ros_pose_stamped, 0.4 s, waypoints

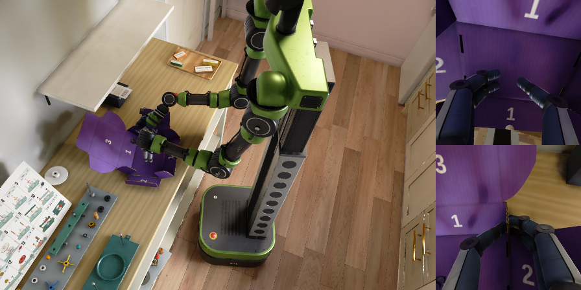R 601 -126 926, 69 0 -72, 1 -100 1, 0, tips 0 -8 144, 12 6 145, -12 5 146. L 523 18 908, 4 0 -100, 1 -100 0, 28, tips 0 23 145, 12 -22 146, -12 -22 147. Base. Camera 286 1043 2434, -5 -59 -80, -99 -4 9
right_pose: {position: {x: 0.6010, y: -0.1259, z: 0.9258}, orientation: {x: 0.928, y: 0.007, z: 0.373, w: 0.001}}
right_gripper: {position: 0.0000}
right_thumb: {thumb_x: 0.0000, thumb_y: -0.0077, thumb_z: 0.1439}
right_index: {index_x: 0.0115, index_y: 0.0064, index_z: 0.1454}
right_middle: {middle_x: -0.0115, middle_y: 0.0052, middle_z: 0.1455}
left_pose: {position: {x: 0.5234, y: 0.0176, z: 0.9079}, orientation: {x: -1.000, y: -0.005, z: -0.019, w: 0.001}}
left_gripper: {position: 0.0278}
left_thumb: {thumb_x: 0.0000, thumb_y: 0.0230, thumb_z: 0.1450}
left_index: {index_x: 0.0115, index_y: -0.0220, index_z: 0.1462}
left_middle: {middle_x: -0.0115, middle_y: -0.0218, middle_z: 0.1466}
base: {forward: 0.0000, left: 0.0000, turn_left: 0.000}

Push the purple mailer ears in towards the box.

right_pose: {position: {x: 0.6000, y: -0.1249, z: 0.9251}, orientation: {x: 0.926, y: 0.006, z: 0.377, w: -0.003}}
right_gripper: {position: 0.0006}
right_thumb: {thumb_x: 0.0000, thumb_y: 0.0193, thumb_z: 0.1266}
right_index: {index_x: 0.0115, index_y: -0.0155, index_z: 0.1333}
right_middle: {middle_x: -0.0115, middle_y: -0.0185, middle_z: 0.1320}
left_pose: {position: {x: 0.5472, y: 0.1116, z: 0.9463}, orientation: {x: -0.991, y: -0.005, z: -0.137, w: 0.003}}
left_gripper: {position: 0.0293}
left_thumb: {thumb_x: 0.0000, thumb_y: 0.0242, thumb_z: 0.1448}
left_index: {index_x: 0.0115, index_y: -0.0220, index_z: 0.1470}
left_middle: {middle_x: -0.0115, middle_y: -0.0232, middle_z: 0.1464}
base: {forward: 0.0000, left: -0.0001, turn_left: 0.000}
